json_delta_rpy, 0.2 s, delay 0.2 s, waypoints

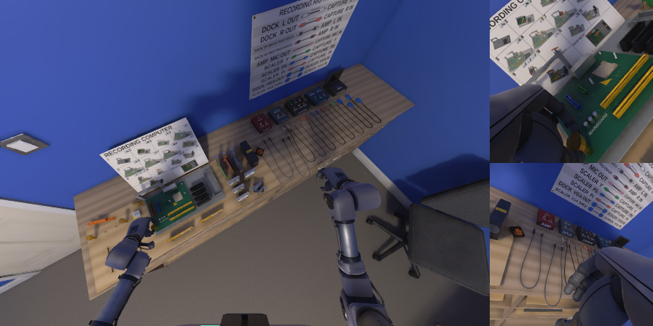R 432 -331 247, 0 0 -100, 100 2 0, 32, tips 15 23 124, 23 70 125, 5 70 126, -13 70 122, -33 70 109. L 260 447 73, -1 0 -100, -96 -26 1, 8, tips 14 -30 124, 22 -63 125, 5 -43 67, -11 -40 59, -27 -38 54. Base. Head 0 66. Camera 220 0 926, 41 0 -91, 0 -100 0

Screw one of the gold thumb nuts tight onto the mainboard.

{"right": {"position": {"x": 0.1, "y": 0.1, "z": 0.0}, "rotation": {"roll": 0.3, "pitch": 0.0, "yaw": -0.1}, "grip": 0.34, "thumb": {"thumb_x": -0.1, "thumb_y": -0.8, "thumb_z": 0.0}, "index": {"index_x": 0.1, "index_y": 0.0, "index_z": 0.0}, "middle": {"middle_x": 0.0, "middle_y": 0.4, "middle_z": -0.4}, "ring": {"ring_x": -0.5, "ring_y": 0.0, "ring_z": 0.0}, "little": {"little_x": -0.3, "little_y": -0.2, "little_z": 0.0}}, "left": {"position": {"x": 1.6, "y": 1.3, "z": 0.1}, "rotation": {"roll": -0.4, "pitch": -0.1, "yaw": -36.9}, "grip": 0.00, "thumb": {"thumb_x": 2.4, "thumb_y": -12.7, "thumb_z": -4.0}, "index": {"index_x": -0.8, "index_y": 13.9, "index_z": -5.1}, "middle": {"middle_x": 0.0, "middle_y": 0.0, "middle_z": -3.0}, "ring": {"ring_x": 0.1, "ring_y": -0.7, "ring_z": -1.1}, "little": {"little_x": 0.0, "little_y": -1.0, "little_z": -2.0}}, "base": {"forward": -0.2, "left": 0.1, "turn_left": 0.0}, "head": {"pan": 0.2, "tilt": -0.1}}
